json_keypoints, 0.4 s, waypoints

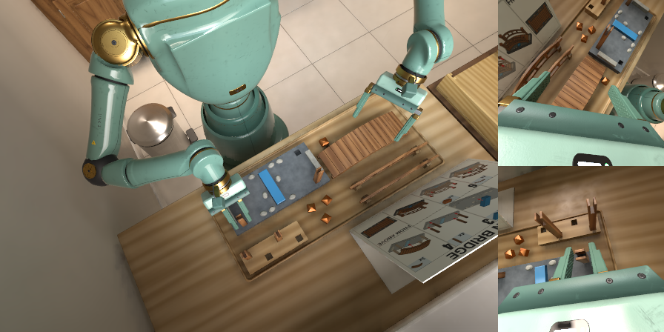R 548 -176 106, 67 4 -74, 6 -100 0, 30. L 503 256 168, 26 -54 -80, -90 -43 -1, 110. Base. Camera 715 -136 923, -34 6 -94, 45 89 -11
{"right": {"points": [468.2, -180.2, 195.0, 547.0, -150.8, 105.9, 549.8, -200.3, 105.8]}, "left": {"points": [471.4, 320.8, 263.8, 444.3, 227.7, 167.8, 561.7, 283.5, 168.6]}, "base": [0.0, 0.0, 0.000]}

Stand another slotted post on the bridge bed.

{"right": {"points": [496.3, -188.3, 250.6, 563.4, -154.9, 152.3, 566.7, -214.4, 152.4]}, "left": {"points": [483.7, 325.8, 216.4, 434.1, 244.0, 119.1, 561.8, 268.4, 120.3]}}
